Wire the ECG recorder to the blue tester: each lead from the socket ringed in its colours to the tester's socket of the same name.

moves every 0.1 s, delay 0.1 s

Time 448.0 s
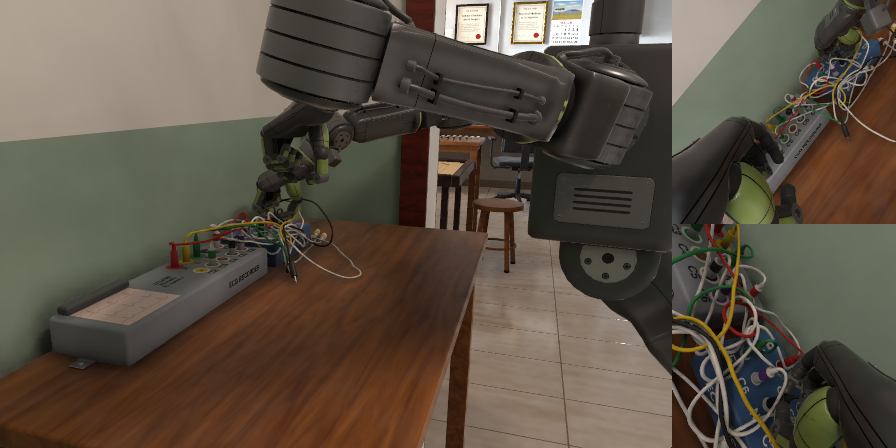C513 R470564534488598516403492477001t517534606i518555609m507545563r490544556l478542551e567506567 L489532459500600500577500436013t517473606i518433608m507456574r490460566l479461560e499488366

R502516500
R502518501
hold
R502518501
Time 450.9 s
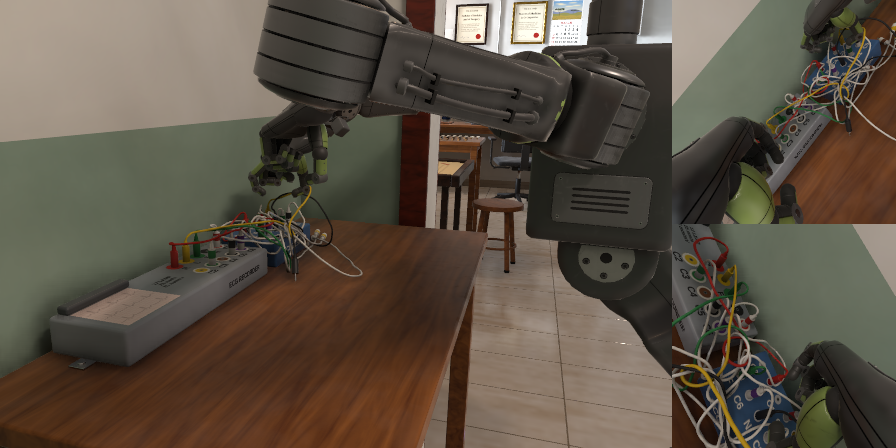C513 R474548527489598516403493477032t515515610i515580611m506544575r490540566l479539559e567499567 L489532459500600500577500436013t517473606i518433608m507456574r490460566l479461560e499488366

R505483494t501498500
R504488497t500499500
R502493498t499500500
hold
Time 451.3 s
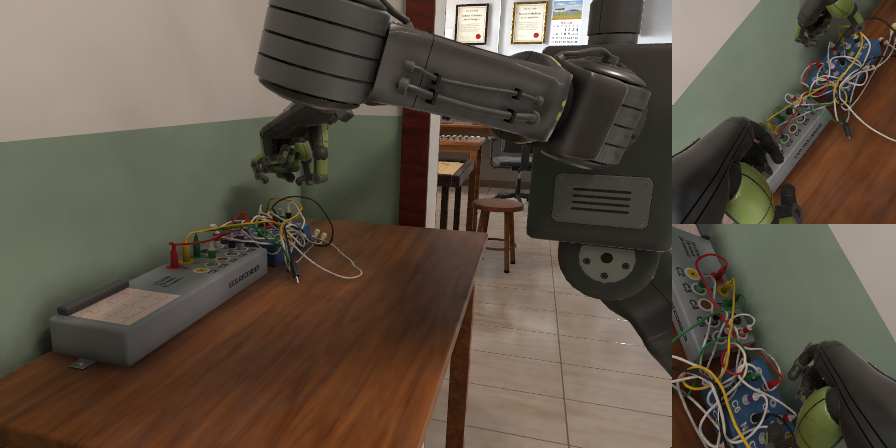C513 R476543525489598516403493477034t516513610i515580611m506544575r490540566l479539559e568496567 L489532459500600500577500436013t517473606i518433608m507456574r490460566l479461560e499488366

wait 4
R502499500
hold
hold
hold
R506496502497501501500t502511497i502489497 L504503504500503500500
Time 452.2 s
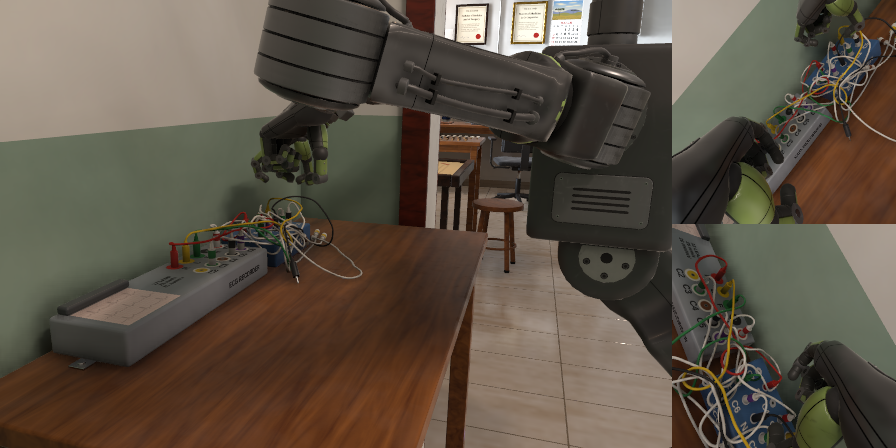C513 R476542525489598516403493477033t515513610i515580611m506544575r490540566l479539559e568495567 L489532459500600500577500436013t517473606i518433608m507456574r490460566l479461560e499488366

R513493505494503503500 L508509510500508500500
R523490509488506506500t502510497 L514517520500515500500
R532487512483508508500t500501499i500495500 L518523528500521500500
R540483516479510510500i500497500 L522527534500526500500
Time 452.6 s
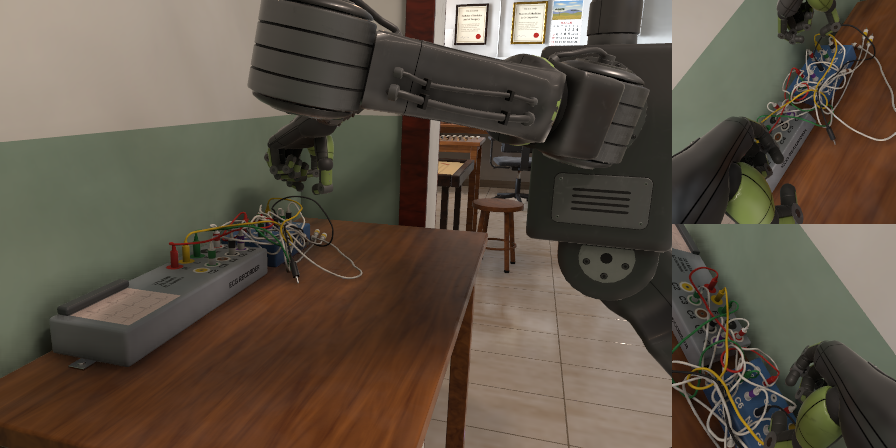C513 R482539527484599504402484485017t517524607i517569608m506544575r490540566l479539559e575497572 L493537465500600500565500424013t517473606i518433608m507456574r490460566l479461560e497490369

R545481517477512511500t499499500e567510523 L525528537500528500500
R547481517475513511500t500503500e571510517 L525532537501529500500
R547482515475512511500t500502500e572509510 L523536535501528500500e490516533
R542484513478511511500t501503499i501496498m500500499r500500499l500500499 L519540529501523500500
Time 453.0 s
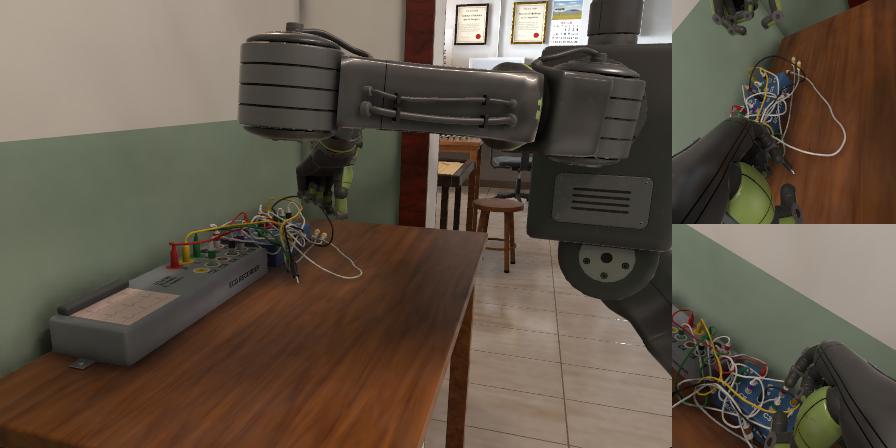C513 R501531533466591475406468511016t517525607i517567608m506544575r490540566l479539559e602502581 L503551480500600499529499404013t517473606i518433608m507456574r490460566l479461560e492497381

R536486510481509509500t501502500i500499500r500499500l501500500 L515541522501517500500
R525489507486506506500t501503499i501496499m500500499r500500499 L509538513501511500500
R515493504492504504500t500501500i499502501m500500501r500500501l500500501 L504531505501506500500
R507497500496502502500m500500501 L501522501
